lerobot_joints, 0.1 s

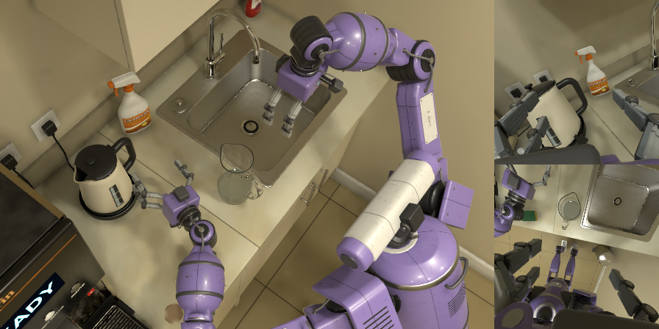R joints 170 60 -92 78 -46 115 -120, 482 -71 1378, 0 0 -100, 0 -100 0, 128. L joints 71 75 -42 116 -4 -38 74, 756 164 1099, 95 -30 -4, -30 -94 -17, 128. Torso joints 389. Camera 210 599 2339, 25 -43 -87, -81 -59 7
{"right_j1.pos": 169.5, "right_j2.pos": 60.0, "right_j3.pos": -91.9, "right_j4.pos": 78.0, "right_j5.pos": -46.0, "right_j6.pos": 114.9, "right_j7.pos": -119.9, "right_grip.pos": 100, "left_j1.pos": 70.8, "left_j2.pos": 75.4, "left_j3.pos": -41.5, "left_j4.pos": 115.8, "left_j5.pos": -4.0, "left_j6.pos": -37.6, "left_j7.pos": 74.2, "left_grip.pos": 100, "t1.pos": 388.5}

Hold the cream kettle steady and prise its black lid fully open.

{"right_j1.pos": 169.6, "right_j2.pos": 59.9, "right_j3.pos": -91.9, "right_j4.pos": 77.9, "right_j5.pos": -46.0, "right_j6.pos": 115.0, "right_j7.pos": -119.9, "right_grip.pos": 100, "left_j1.pos": 71.6, "left_j2.pos": 74.5, "left_j3.pos": -42.8, "left_j4.pos": 116.4, "left_j5.pos": -3.1, "left_j6.pos": -40.4, "left_j7.pos": 76.3, "left_grip.pos": 100, "t1.pos": 387.7}
